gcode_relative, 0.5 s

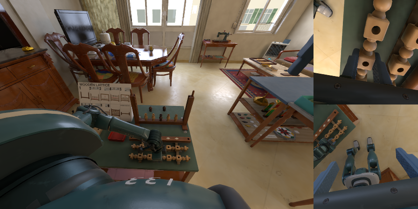R 393 -138 590, 0 0 -100, 0 -100 0, 110. L 336 166 26, 6 -11 -99, 88 48 0, 25. Base. Head 31 41. Camera 102 44 662, 65 39 -65, 52 -86 0

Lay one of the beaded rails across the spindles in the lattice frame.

T2 G91 G1 X12.7 Y6.2 Z90.0 A0.0 B0.0 C0.0 S10.3
